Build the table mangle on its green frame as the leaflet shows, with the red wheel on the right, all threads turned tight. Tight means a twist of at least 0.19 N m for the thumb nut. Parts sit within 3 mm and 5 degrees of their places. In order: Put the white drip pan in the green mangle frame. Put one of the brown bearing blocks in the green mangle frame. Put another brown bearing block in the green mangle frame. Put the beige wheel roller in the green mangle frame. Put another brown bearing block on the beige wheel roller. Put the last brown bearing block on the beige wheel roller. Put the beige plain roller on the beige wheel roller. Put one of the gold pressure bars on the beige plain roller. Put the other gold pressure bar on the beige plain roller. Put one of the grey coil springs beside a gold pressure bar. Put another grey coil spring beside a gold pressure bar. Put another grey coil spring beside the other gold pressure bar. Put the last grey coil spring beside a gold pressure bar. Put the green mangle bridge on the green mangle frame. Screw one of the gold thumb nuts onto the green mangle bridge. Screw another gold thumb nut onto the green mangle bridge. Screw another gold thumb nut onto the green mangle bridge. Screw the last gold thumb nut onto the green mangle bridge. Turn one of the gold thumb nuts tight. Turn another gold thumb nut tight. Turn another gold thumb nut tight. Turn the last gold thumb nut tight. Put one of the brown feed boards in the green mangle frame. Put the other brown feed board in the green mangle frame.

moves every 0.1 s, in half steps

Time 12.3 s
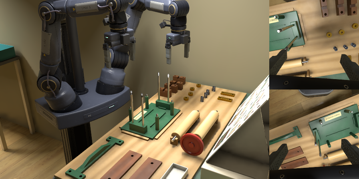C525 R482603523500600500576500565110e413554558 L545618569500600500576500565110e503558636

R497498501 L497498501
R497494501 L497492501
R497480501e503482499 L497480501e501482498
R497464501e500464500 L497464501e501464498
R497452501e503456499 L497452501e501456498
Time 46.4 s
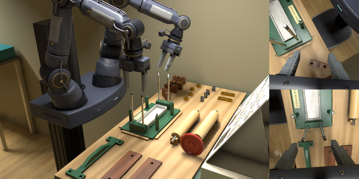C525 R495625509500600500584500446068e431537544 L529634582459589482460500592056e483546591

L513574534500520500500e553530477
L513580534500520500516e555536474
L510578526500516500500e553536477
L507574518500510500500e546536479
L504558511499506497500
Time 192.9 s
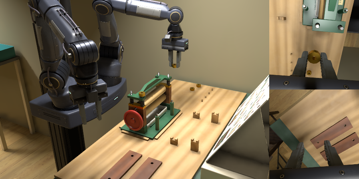C525 R459628457500600500589500546041e418539517 L539624565500600500416500554025e465550579

L431478428e440510487
L428492425e442516483
L427498427e447518486
L428498429e451518487
L428498429e455520489
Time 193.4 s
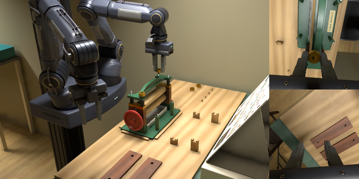C525 R459628457500600500589500546041e418539517 L520622544500600500416500554025e449554575

L429500428
L428500425
L428498425
L429498428e470526485
L428498429e472528484
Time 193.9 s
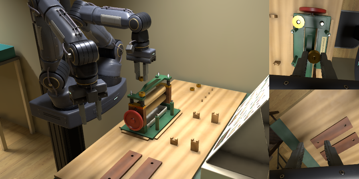C525 R459628457500600500589500546041e418539517 L500622523500600500416500554025e439561572

L439500441e480522485
L451502452
L471510472
L488518488
L496514498
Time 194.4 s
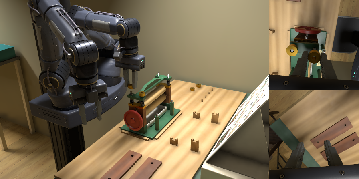C525 R459628457500600500589500546041e418539517 L491625513500600500416500554025e435565569

hold
hold
hold
L499500502
L499506502
L500510504
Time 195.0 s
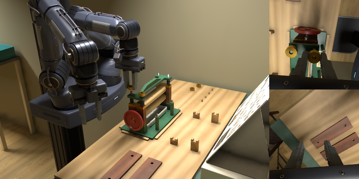C525 R459628457500600500589500546041e418539517 L491626513500600500416500554025e435565569

L500510504
L500508504
L498508504
L498510504
L499510502
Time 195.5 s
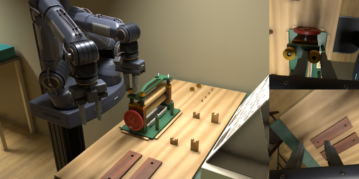C525 R459628457500600500589500546041e418539517 L491629514500600500416500554025e435566568

L499508502
L501506503
hold
L499500502
hold
hold
L499500502500500500511
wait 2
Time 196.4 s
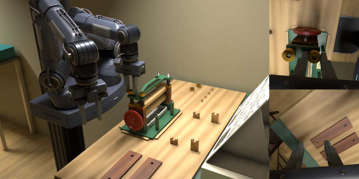C525 R459628457500600500589500546041e418539517 L491630514500600500416500554025e435567568

hold
hold
hold
L500490504
L500474504
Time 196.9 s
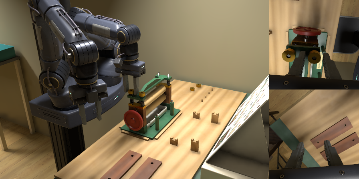C525 R459628457500600500589500546041e418539517 L491630514500600500416500554036e435566568

L501468507
L504476511
L513484525e499496506
L529492550
L543496571
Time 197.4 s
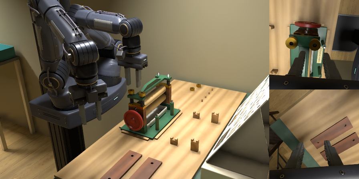C525 R459628457500600500589500546041e418539517 L495625519500600500416500554036e435563571

L553498584
L558500593e513474521
L556500592e514478517
L557498590
L559498591
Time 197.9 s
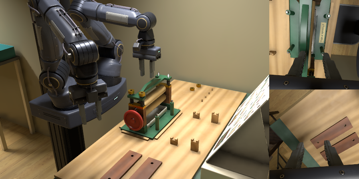C525 R459628457500600500589500546041e418539517 L510625543500600499416500555036e440555577

L558500593
L557500595e534478517
L558500593e537480514
L559504589e546480514
L563516586501498498503e557484510
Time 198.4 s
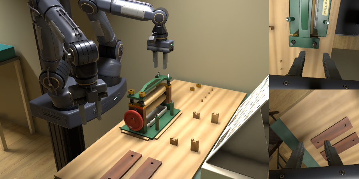C525 R459628457500600500589500546041e418539517 L526625568500600500416500555036e451549582

L565530581e566490505
L568540573e575496498
L567548566e580502496
L568552564500500500505e589508497
L569554563e590514500
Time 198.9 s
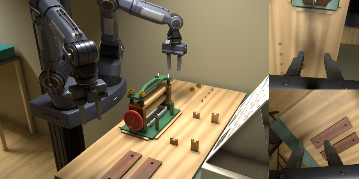C525 R459628457500600500589500546041e418539517 L543636585500600500416500554041e473548583

L568552560e589518502
L568552560
L569554563
L568554560499500497500
L559560554499500497503
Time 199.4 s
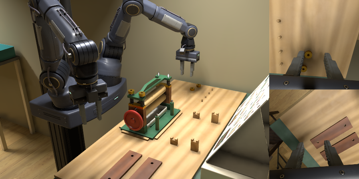C525 R459628457500600500589500546041e418539517 L562651602499600500416500554041e498555586

L546570544
L529568528e557542499
L512556512501500498500
L501536503
L497514501
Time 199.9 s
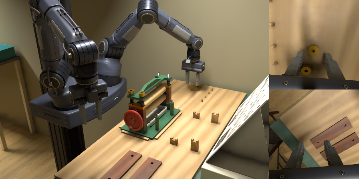C525 R459628457500600500589500546041e418539517 L571668610500600500416500554044e512564586

hold
hold
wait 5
L498498499
hold
hold
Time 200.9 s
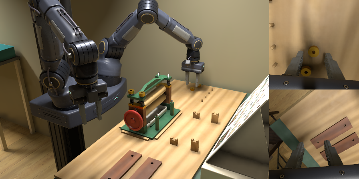C525 R459628457500600500589500546041e418539517 L571669610501600500416500554044e512564586

hold
L500514500
L500528500499502502500
L500530500
L499526502
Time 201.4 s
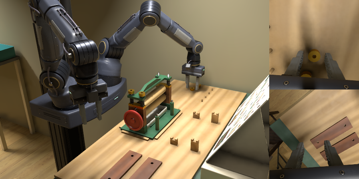C525 R459628457500600500589500546041e418539517 L571674609500600500416500555044e515566586

L497514501
hold
hold
L499498502500500500468
hold
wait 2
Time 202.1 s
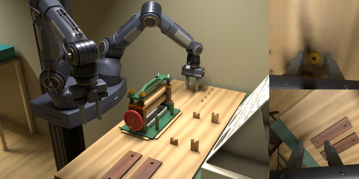C525 R459628457500600500589500546041e418539517 L571676610499600500416500555035e515567586

hold
hold
R497500501500494500500 L497496501
R497500501500462500500 L499480502
R499498502501428498500 L498460499
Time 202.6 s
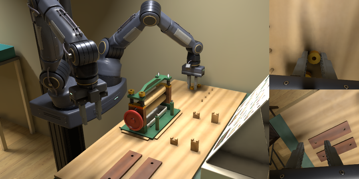C525 R459628457500600500578500563041e418539516 L571673610500600500416500555025e515566586

R497498503501414498500 L492436492
R497498501498412499500 L484420482e450464494
R499498502498410499500 L470420463e437464485
R499498502500412500500 L460428448500500500500e429466482
R497498501500410500500 L455432439e424470480
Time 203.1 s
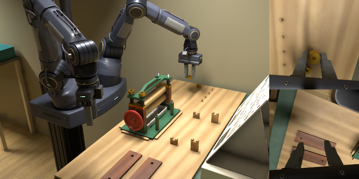C525 R459628457500600501513499599041e414540514 L565654601500600500416500555025e500556584

R497498501498412499500 L452438435
R499500502498412499500 L451438433
R499500502500418500500 L452438435
R499498502500450500500 L452438435
R499498502500484500500 L452436435
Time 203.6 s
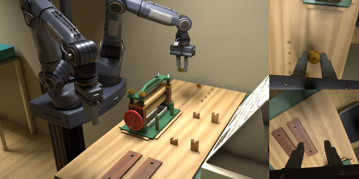C525 R459628457500600501444500583041e412540513 L552637583500600500416500555025e479550581

L450436435e436494492
L449438432
L446450429
L446466429
L450484435
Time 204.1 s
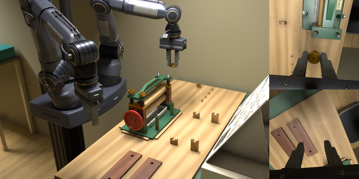C525 R459628457500600501443500582041e412540512 L537622562500600500416500555025e463549580

L460498448
L477512468e483514484
L490518487
L496514498
hold
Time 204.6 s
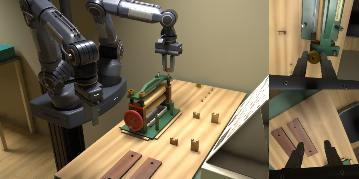C525 R459628457500600501443500582041e412540512 L533626555500600500416500554025e459552577

hold
hold
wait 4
L500502504
L500506504
L500510504
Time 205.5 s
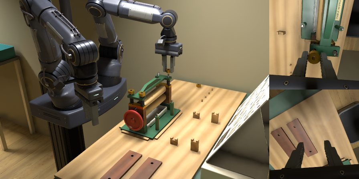C525 R459628457500600501443500582041e412540512 L533626555500600500416500555025e459552576

L500510504
L499510502
L499510502
L498510504500498500500
L500510504
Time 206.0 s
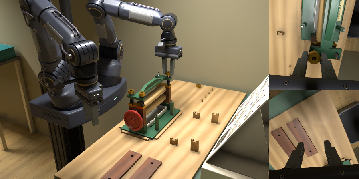C525 R459628457500600501443500582041e412540512 L533630555500600500416500554025e459553576

L498510504
hold
hold
L498502504500500500511
hold
hold
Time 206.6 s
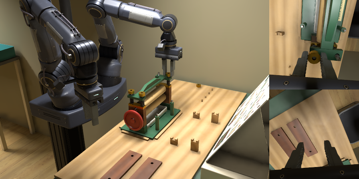C525 R459628457500600501443500582041e412540512 L533631555500600500416500554025e459553575

hold
L500498504
L500484504
L500470504
L501468507
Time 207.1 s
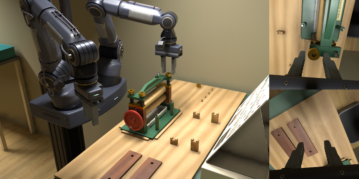C525 R459628457500600501443500582041e412540512 L533627556500600500416500554036e459552576

L505478513
L521490533
L536498557e531492509
L549512574e544492508
L558526582500500500503e557494510
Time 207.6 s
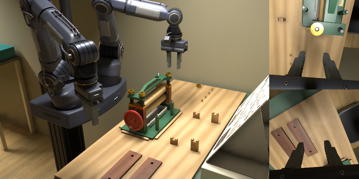C525 R459628457500600501443500582041e412540512 L542627568500600500416500554036e465550579

R498498504 L560538583e566500509
L561546581e571504507
L558546578e573508508
L558546578e576512511
L559548580e581516515
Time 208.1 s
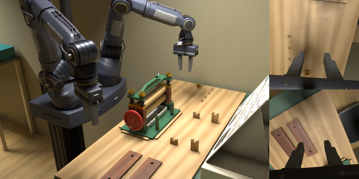C525 R459628457500600501443500582041e412540512 L558640590500600500416500554039e484551582

L560546578500500500503e582520518
L560546578e581524520
L561548581e582530523
L558548578e580534526
L557548575e579538530
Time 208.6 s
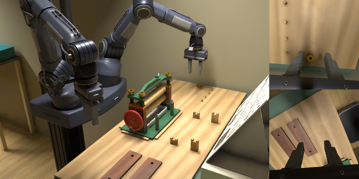C525 R459628457500600501443500582041e412540513 L575653611499600500416499554042e507558588

L547556562e569540526
L535566546499500497503e558544517
L518562528
L508552512
L500530504
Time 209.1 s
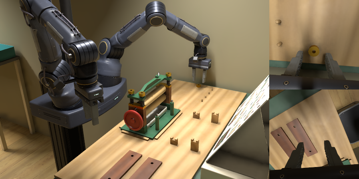C525 R459628457500600501443500582041e412540513 L582668620500600499416500554045e521568593

hold
hold
L498498499
hold
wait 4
L498498499
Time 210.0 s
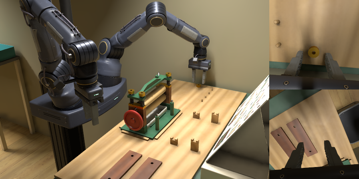C525 R459628457500600501443500582041e412540513 L582670620500600500416500554045e522569593

hold
hold
hold
L499512502
L499524502502502501500
L499526502
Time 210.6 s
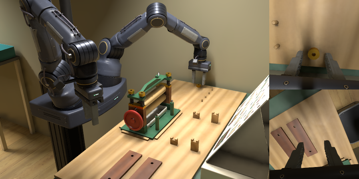C525 R459628457500600501443500582041e412540513 L582672620499600500416499554045e523570593

L500522500
L499512502
hold
L497500501
L498500499500500500467
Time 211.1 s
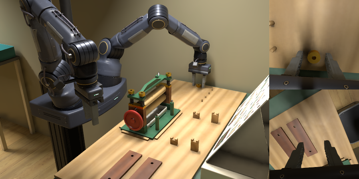C525 R459628457500600501443500582041e412540513 L582676620499600500416499555045e524572592

hold
hold
hold
hold
hold
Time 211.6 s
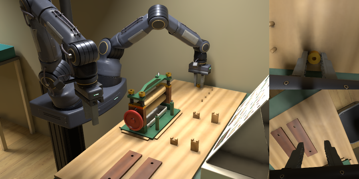C525 R459628457500600501443500582041e412540513 L582676620499600500416499555025e524572592

R499498502500498500500 L499494502
R505498509500492500500 L499478502
R513496516498486499500 L497458501
R520496528498478499500 L490436493
R528494536500470500500 L479424482e456460490
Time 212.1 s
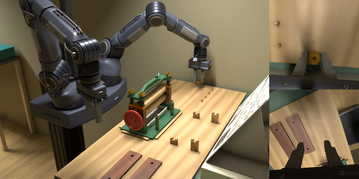C525 R462628460500600500435500576041e411540513 L581667619499600500416499555025e520567593

R533494540500466500500 L461424464e442456479
R533494540500466500500 L445436450e429454473
R533494540500466500500 L436444442e423458475
R534494543500466500500 L433446438e416462477
R534494543500466500500 L433446438e416466479
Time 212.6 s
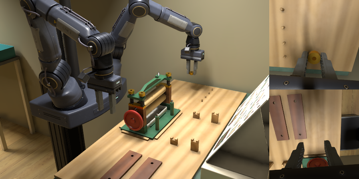C525 R471627471500600500414500551041e412539515 L567650605500600500416500555025e500555587

R534494541500464500500 L431444437e414470482
R534494541500464500500 L431446437e414474487
R534494543500464500500 L431446437e413480488
R534494543500466500500 L433446438e416484492
R534494543500466500500 L431446437e417488496
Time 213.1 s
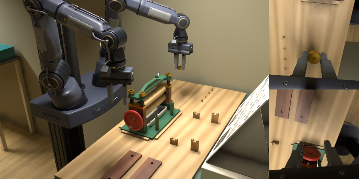C525 R481625483500600500402500520041e415539515 L549635588500600500416500555025e476548583

R536494542501466498500 L429446437e418494497
R534494541501466498500 L429448437
R534492543500464500500 L429458432
R535494544500464500500 L429470432
R534494541500466500500 L436484442
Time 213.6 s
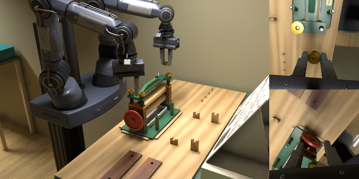C525 R490624493500600500401500490041e420539516 L532623571500600501416500555025e455548583

R534496541500466500500 L446496453
R531498540500466500500 L466512472
R527504538500464500500 L485520489
R522508534500466500500e520500509 L496514498
R518510530499468497500
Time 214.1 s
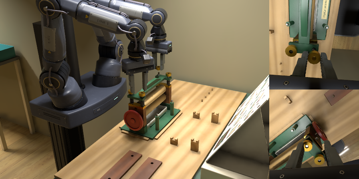C525 R499625503499600500411499455041e426540517 L522625562499600501416499555025e449549582

R513510525501474498500
R506508516500484500500
R503504508500492500500
hold
hold
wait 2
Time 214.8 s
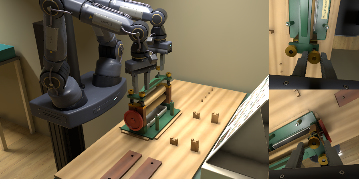C525 R501626507500600500418500443041e428540518 L522625562499600500416499555025e449549582

R497498501
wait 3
L497502501
L497506501498498499500e497506492
L500510500
L500510500
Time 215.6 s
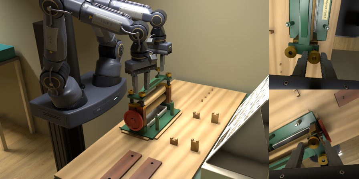C525 R501626507500600500418500443041e428540518 L522627562500600500416500554025e448550581

L499510502
L498510504498500499500
L499510502
L497510501
L499508502
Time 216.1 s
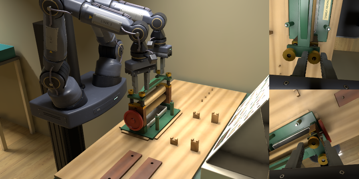C525 R501626507500600500418500443041e428540518 L522630562500600499416500554025e449551580

L499506502
hold
hold
R500508500500500500495 L497500501500500500511
R502516501 L497500501500494500500
